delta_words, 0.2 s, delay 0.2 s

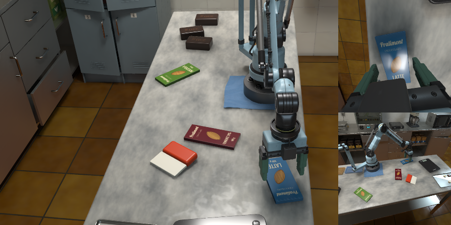R 214 817 850, 0 100 0, -99 0 -11, 85. Camera 1757, -5 58 81, 100 9 0

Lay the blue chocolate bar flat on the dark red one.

R left 3 up 2 away 10
